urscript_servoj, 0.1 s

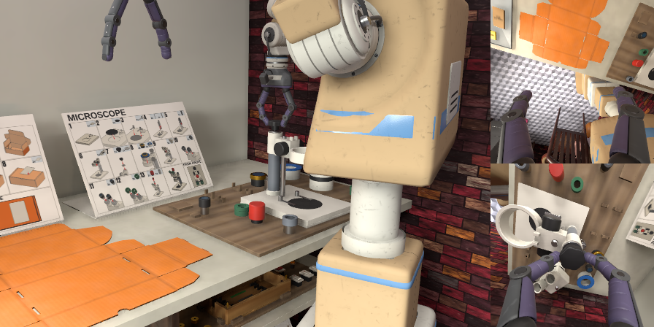R joints 125 41 -118 115 -75 20 165, 360 -296 242, 0 0 -100, 100 -8 0, 34, tips 0 -26 145, 0 25 146. L joints 159 24 -136 97 -78 57 -127, 350 290 438, 0 0 -100, 0 -100 0, 126, tips 0 75 146, 0 -74 147. Torso joints 530. Base. Camera -192 939 452, 45 -86 -24, -88 -47 1
servoj([2.1765, 0.7196, -2.0658, 2.0145, -1.3053, 0.3472, 2.8847]) # right
rq_move(185) # right
set_thumb([0.000, -0.026, 0.145]) # right
set_index([0.000, 0.025, 0.146]) # right
servoj([2.7780, 0.4212, -2.3654, 1.7010, -1.3693, 0.9976, -2.2086]) # left
rq_move(0) # left
set_thumb([0.000, 0.075, 0.146]) # left
set_index([0.000, -0.074, 0.147]) # left
set_torso([0.530])
set_base([0.000, 0.000, 0.0000])

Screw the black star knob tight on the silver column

servoj([2.1815, 0.7197, -2.0670, 2.0124, -1.3067, 0.3535, 2.8149]) # right
rq_move(212) # right
set_thumb([0.000, -0.023, 0.145]) # right
set_index([0.000, 0.021, 0.145]) # right
servoj([2.7778, 0.4216, -2.3650, 1.7017, -1.3691, 0.9971, -2.2078]) # left
set_base([0.000, 0.000, 0.0005])
